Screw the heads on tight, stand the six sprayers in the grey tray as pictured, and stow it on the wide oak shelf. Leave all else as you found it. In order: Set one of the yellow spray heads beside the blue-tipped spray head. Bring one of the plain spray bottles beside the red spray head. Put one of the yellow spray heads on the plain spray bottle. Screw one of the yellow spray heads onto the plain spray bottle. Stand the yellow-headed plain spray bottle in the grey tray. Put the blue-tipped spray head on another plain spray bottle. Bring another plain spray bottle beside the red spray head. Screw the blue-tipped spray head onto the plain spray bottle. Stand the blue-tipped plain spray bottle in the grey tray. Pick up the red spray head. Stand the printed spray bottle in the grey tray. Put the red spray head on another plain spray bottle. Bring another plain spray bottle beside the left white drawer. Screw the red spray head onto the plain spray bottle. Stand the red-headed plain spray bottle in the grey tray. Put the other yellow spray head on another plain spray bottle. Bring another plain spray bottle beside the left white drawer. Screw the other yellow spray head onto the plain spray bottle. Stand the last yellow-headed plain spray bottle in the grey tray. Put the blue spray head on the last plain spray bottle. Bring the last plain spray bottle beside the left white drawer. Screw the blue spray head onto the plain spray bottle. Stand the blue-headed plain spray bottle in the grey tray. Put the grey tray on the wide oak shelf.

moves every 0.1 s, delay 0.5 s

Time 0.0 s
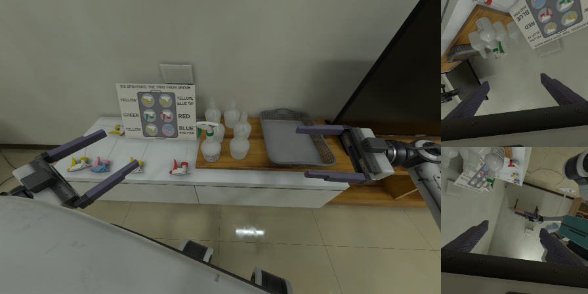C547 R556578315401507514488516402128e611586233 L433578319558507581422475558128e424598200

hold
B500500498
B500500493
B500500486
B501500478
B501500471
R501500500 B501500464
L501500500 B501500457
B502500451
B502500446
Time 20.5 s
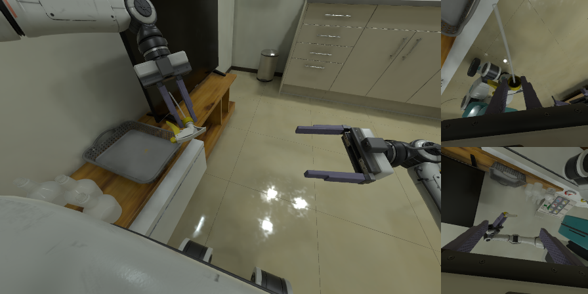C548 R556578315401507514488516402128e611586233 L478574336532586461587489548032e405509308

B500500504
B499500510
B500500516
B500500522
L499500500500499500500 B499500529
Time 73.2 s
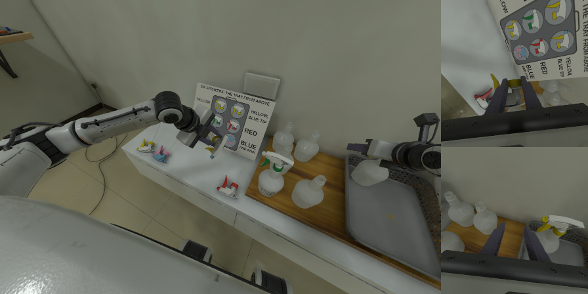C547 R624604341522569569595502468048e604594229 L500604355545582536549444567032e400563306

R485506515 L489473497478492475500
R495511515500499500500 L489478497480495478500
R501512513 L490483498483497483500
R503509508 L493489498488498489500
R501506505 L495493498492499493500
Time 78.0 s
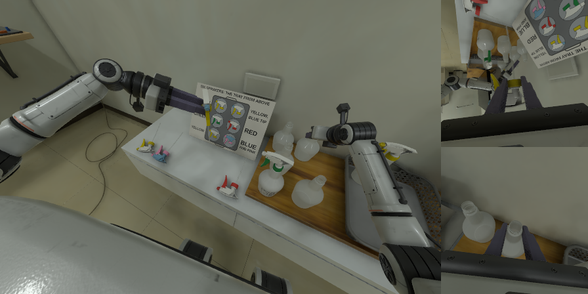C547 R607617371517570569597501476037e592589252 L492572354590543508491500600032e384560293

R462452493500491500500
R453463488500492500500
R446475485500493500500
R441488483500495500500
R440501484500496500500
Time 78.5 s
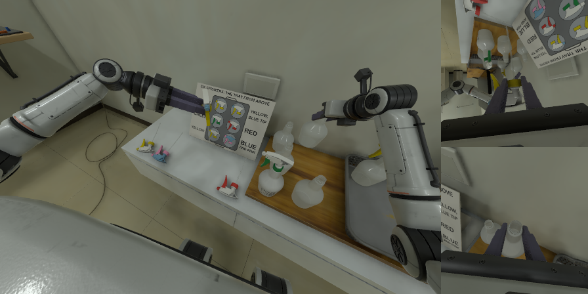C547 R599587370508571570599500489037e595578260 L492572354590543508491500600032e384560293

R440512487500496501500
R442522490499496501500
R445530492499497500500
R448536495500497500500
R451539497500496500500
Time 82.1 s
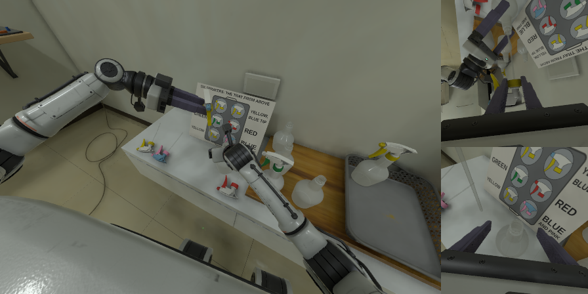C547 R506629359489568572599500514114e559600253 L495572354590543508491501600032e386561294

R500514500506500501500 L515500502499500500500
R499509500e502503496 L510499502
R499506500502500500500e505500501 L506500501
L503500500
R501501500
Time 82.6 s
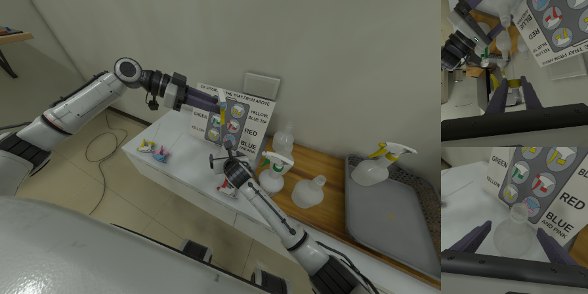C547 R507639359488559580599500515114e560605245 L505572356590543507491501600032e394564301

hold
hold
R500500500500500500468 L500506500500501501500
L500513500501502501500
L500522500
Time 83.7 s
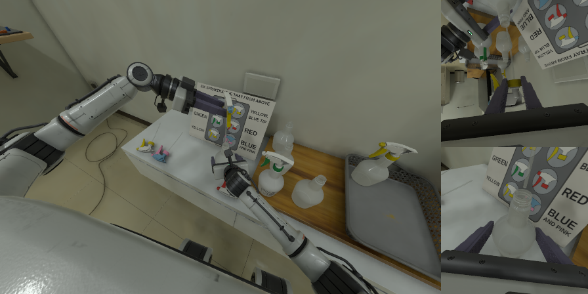C547 R507642359488556582599499515092e561605244 L509580356590544505494502600032e397568301

L500529500e502507496
L500523499500500501500
L500517500
L500512500
L500507500
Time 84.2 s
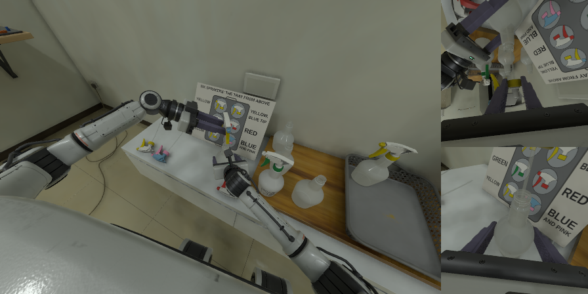C547 R507642359488556582599499515088e561605244 L509599356590544505494502600032e397576297

L500503500
hold
hold
hold
L500501499500497499500
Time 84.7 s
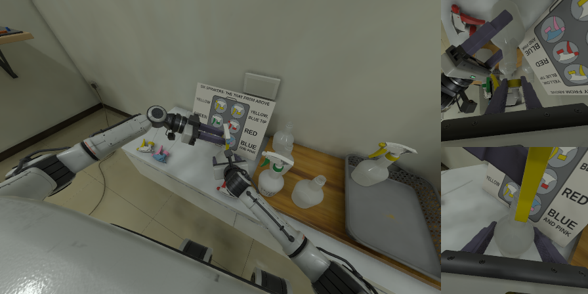C547 R507642359488556582599499515088e561605244 L509609356589545505494502600032e398578296

L500502498500495498500
L500506498500495498500
L500509499499497499500
L500511499
L500511500
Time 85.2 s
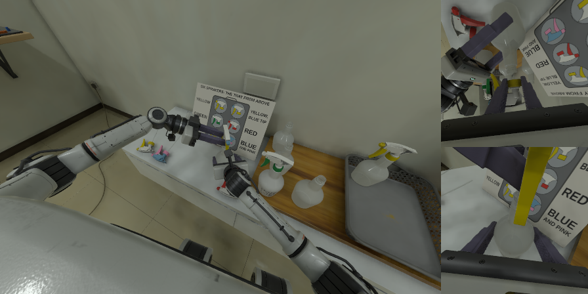C547 R507642359488556582599499515088e561605244 L509610355589544506492502600032e398578296

L500509500
L500507500
L500504500
L500502500
hold
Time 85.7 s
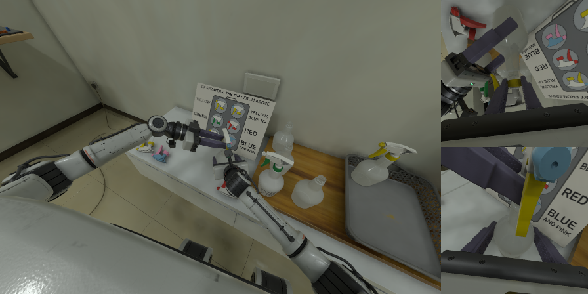C547 R507642359488556582599499515088e561605244 L509614355590543510487503599032e397581293

hold
L500501500500500500510
L500501500500500500507
hold
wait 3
L495497500
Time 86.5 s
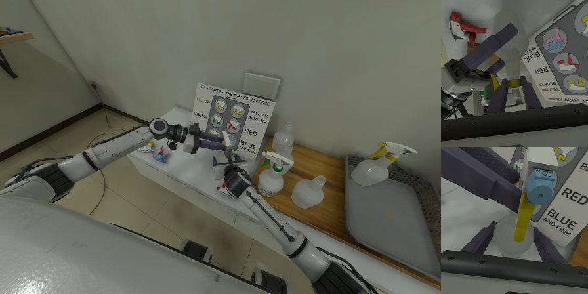C547 R507642359488556582599499515088e561606244 L509616355590543510487502599032e397581293

L487493499
L480489498501500501500
L477487497503502503500
L482483497508507507500
L492481497514513513500
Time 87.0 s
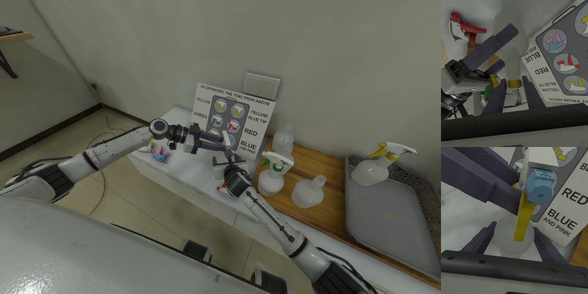C547 R507642359488556582599499515088e561606244 L507616355590543510487502599039e397581292

L500480497518518517500
L503481497519520519500
L505484497519521520500
L506488499519522521500
L508491500518523521500
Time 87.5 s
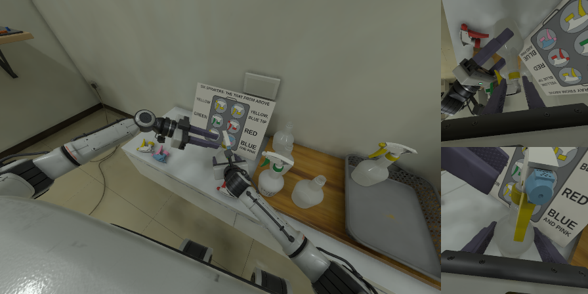C547 R507642359488556582599499515088e561606244 L499608353585551507498489599039e391573293

L508494500517523521500
L508496500515524521500
L507498501513524522500
L507500502511524523500
L506502503509525523500
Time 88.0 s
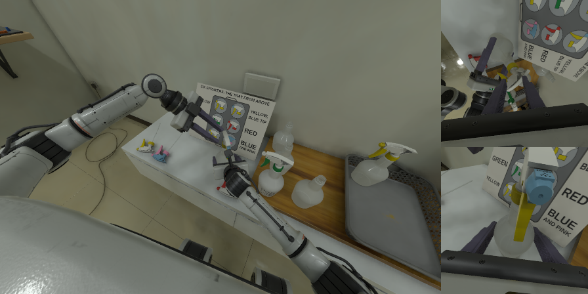C547 R507642359488556582599499515088e561606244 L502600352562579501546463580039e403565307

L505503503506524522500
L504505503503521519500
L504509502501516515500
L502515501500511510500
L501518501500506505500
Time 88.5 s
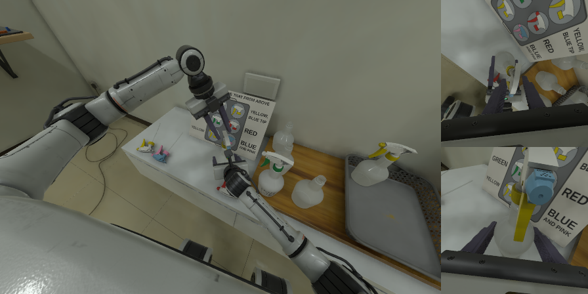C547 R507642359488556582599500515088e561606244 L505599353524597501589477539039e425556320

L500517501e502503500
L501512500
hold
hold
hold
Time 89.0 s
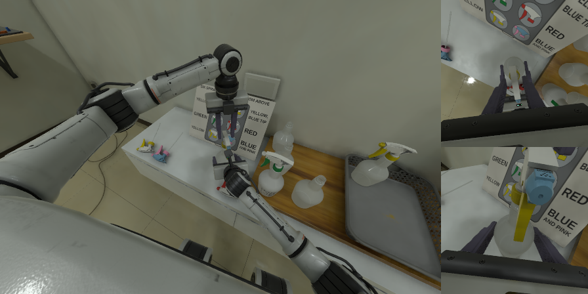C547 R507642359488556582599499515088e561606244 L507605354500600500599500513039e441552322

L500499500500498500461
L499499501500497500500
L500499501500498500500
L500499501500501500500
L500500500500512500500
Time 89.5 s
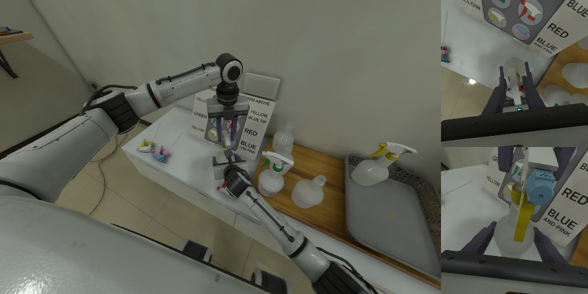C547 R507642359488556582599500515088e561606244 L507608354500600500599500513039e440552322

L500500500500526500500
L500500500500540500500
L500500500500550500500
L500500500500554500500
L500500500500555500500e498493501
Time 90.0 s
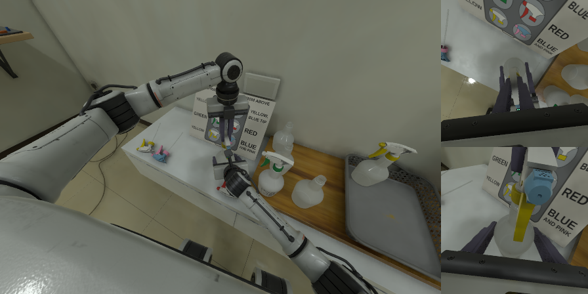C547 R507642359488556582599499515088e561605244 L507608355500600500600500508015e440552322

L500500500501556500500
L500500500501556500500
L500500500500555501500
L500500500500555501500
L500500500501555500500e499494501
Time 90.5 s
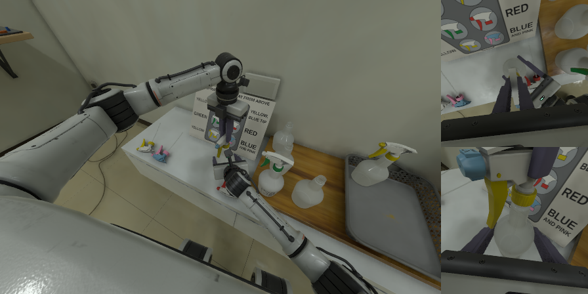C547 R507642359488556582599499515088e561606244 L507608355500600500567500426015e440550323

L500500500501555500500
L500500500500556500500
L500500500500556501500
L500500500501555500500
L500500500501555500500
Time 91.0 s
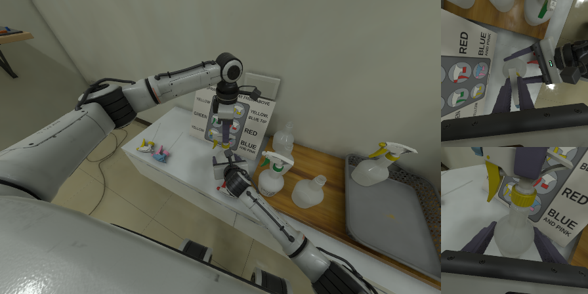C547 R507642359488556582599499515088e561606244 L507608354500600500469500405015e439548323

L500500500500555500500e500494501
L500500501500556500500
L500500500500556500500
L500500500501553500500
L500499500501545500500
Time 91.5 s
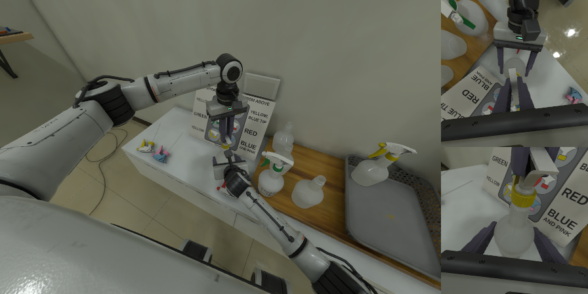C547 R507642359488556582599499515088e561606244 L507609354500600500400500490015e439548323

L500499500500533500500
L500499501500518500500
hold
L500499500500501500500
hold
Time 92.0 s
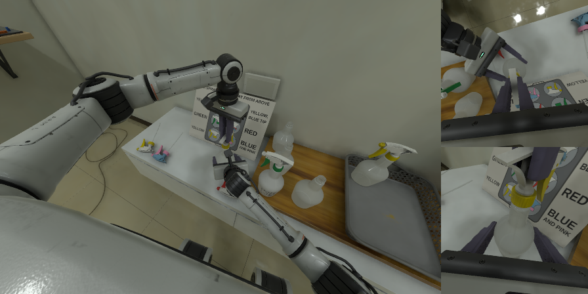C547 R507642359488555582599499515088e561606244 L507609354500600500429500571015e439546323

R500501500500500501522
hold
hold
hold
R500500500
hold
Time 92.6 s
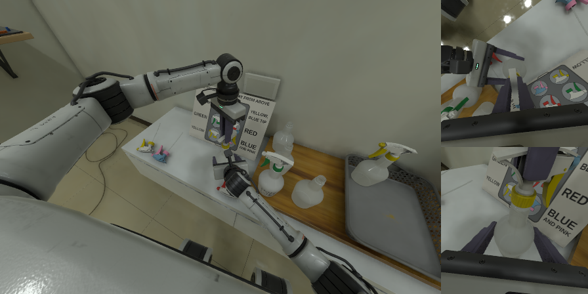C547 R507642359488556582599499515088e561606244 L507609354500600500442500581015e439546323

L500500500500498500500
L500500500500488500500
L500499500500475500500e499497500
L500499500500462500500
L500499500500452500500
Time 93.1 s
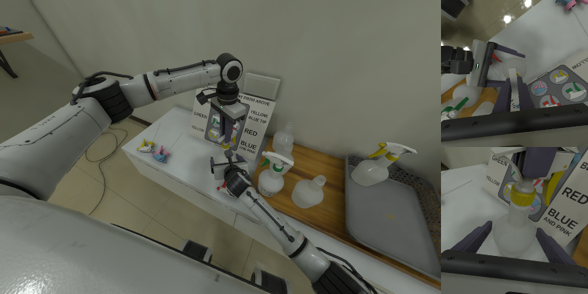C547 R507642359488556582599500515110e561606244 L507608355500600500442500581015e439546323

L500500500500448499500
L500500500500448500500
L500500500500448500500e500500500
L501499500500448500500
L500499500500447500500
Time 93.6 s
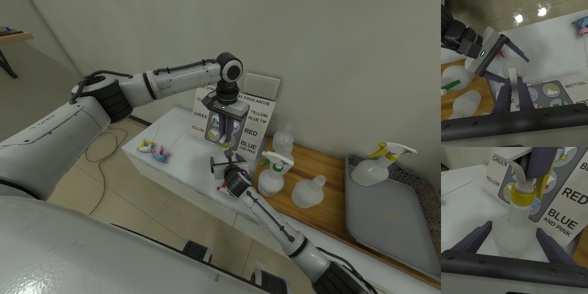C547 R507642359488556582599500515110e561606244 L507608355500600500408500538015e439546323

L500500500500447500500
L500500500500448500500
L500500500500448500500e501500500
L500500500500447500500
L500500500500447499500
